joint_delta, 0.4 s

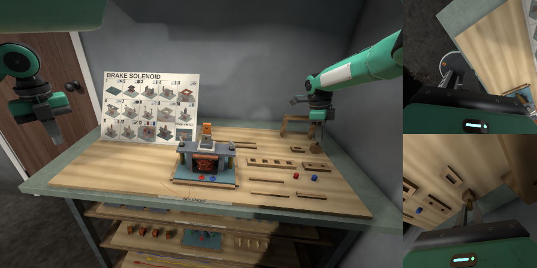R joints 35 53 -52 53 58 -73 -53, 522 -664 80, -16 -20 -97, 78 -63 0, 14. L joints 13 39 -46 123 37 -99 95, 378 193 178, 1 0 -100, 64 -77 1, 0. Torso joints 946. Base. Camera -66 -195 448, 86 -2 -50, -3 -100 0

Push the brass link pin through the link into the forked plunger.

R441618517743518501678486 L499501500500500501500500 B500500500
